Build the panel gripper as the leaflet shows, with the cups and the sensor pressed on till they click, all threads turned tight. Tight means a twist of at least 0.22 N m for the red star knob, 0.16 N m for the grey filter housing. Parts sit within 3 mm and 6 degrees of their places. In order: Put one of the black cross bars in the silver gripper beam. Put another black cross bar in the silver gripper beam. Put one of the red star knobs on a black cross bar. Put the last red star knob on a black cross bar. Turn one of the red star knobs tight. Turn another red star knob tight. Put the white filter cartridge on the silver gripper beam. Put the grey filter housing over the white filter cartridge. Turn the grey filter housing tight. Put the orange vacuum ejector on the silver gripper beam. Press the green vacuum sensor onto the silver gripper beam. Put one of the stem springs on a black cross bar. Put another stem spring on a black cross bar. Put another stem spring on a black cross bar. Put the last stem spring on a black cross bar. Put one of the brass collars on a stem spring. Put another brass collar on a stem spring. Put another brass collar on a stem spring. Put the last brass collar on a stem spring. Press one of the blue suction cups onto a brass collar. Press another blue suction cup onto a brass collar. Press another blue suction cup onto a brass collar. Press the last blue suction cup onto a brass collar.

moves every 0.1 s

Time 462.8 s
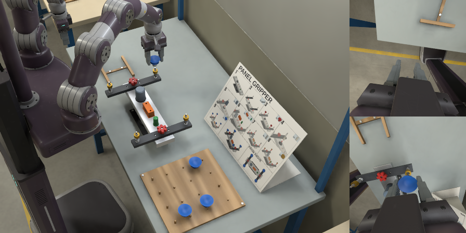C548 R475816621500600500592500540047e449718570 L373819659500600499540499408037e369699629

hold
hold
R499499499
hold
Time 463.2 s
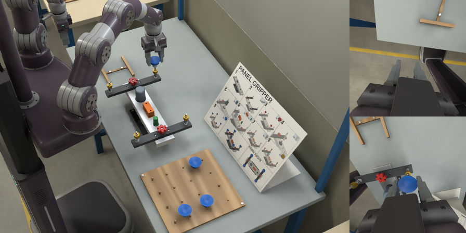C548 R475817621500600501592499540047e449719570 L373819659500600499540499408037e369699629

hold
hold
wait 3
R500501498
R501503498
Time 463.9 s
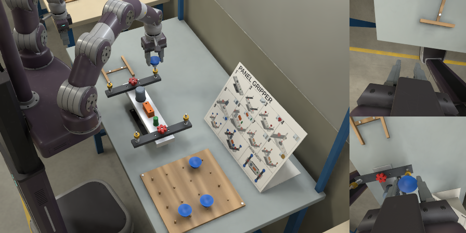C548 R475817621500600501592500540047e449719570 L373819659500600499540499408037e369699629

R501504498
R500504498
R500504498
R500504499
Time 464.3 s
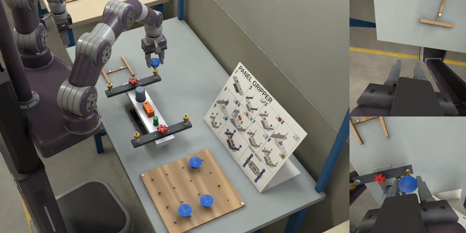C548 R476819621500600500592500540047e450720571 L373819659500600499540499408037e369699629

R500504499
R500504499
R500503499
R499503498
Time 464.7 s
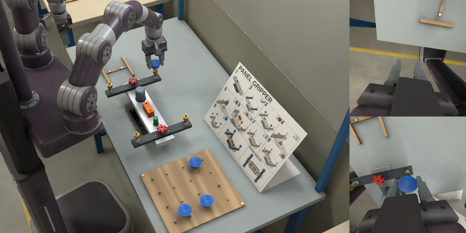C548 R476821621500600500592500540047e450721571 L373819659500600499540499408037e369699629

hold
hold
hold
R500503499
R500506499
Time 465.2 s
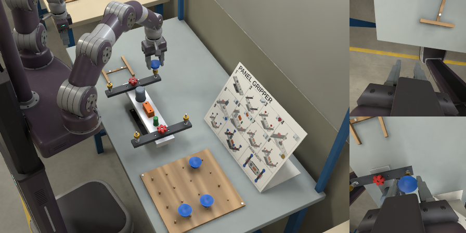C548 R476822621500600501592499540047e450722571 L373819659500600499540499408037e369699629

R500508498
R500509498
R500510498
R500509498
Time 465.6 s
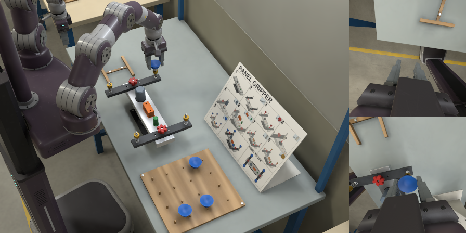C548 R476822621501600501592499540047e450722571 L373819659500600499540499408037e369699629

R500504499500500501500
R500499499
R499498499
hold
